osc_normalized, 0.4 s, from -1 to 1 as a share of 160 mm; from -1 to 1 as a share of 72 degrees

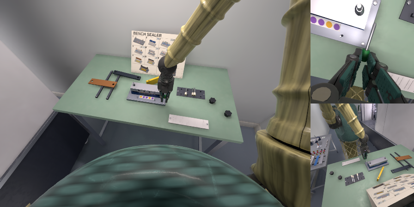R 594 -87 105, 0 -1 -100, -24 -97 1, 13. Base. Head -3 54. Camera 123 -4 695, 59 -3 -81, -5 -100 0

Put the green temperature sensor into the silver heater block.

[-0.084, 0.414, -0.015, 0.000, 0.000, 0.000, 0.85, 0.000, 0.000, 0.000, 0.000, 0.000]
